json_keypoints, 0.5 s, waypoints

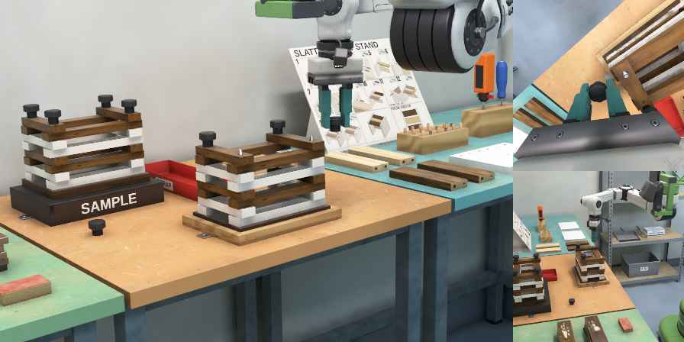R 721 -110 987, 0 0 -100, 33 94 0, 28. Base. Camera -577 856 1280, 83 -50 -23, -52 -85 -3
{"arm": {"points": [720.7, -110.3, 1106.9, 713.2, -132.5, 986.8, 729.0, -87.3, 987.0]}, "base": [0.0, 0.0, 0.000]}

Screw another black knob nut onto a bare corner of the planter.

{"arm": {"points": [728.5, -64.1, 1115.5, 732.9, -72.9, 995.4, 724.5, -54.5, 995.5]}}
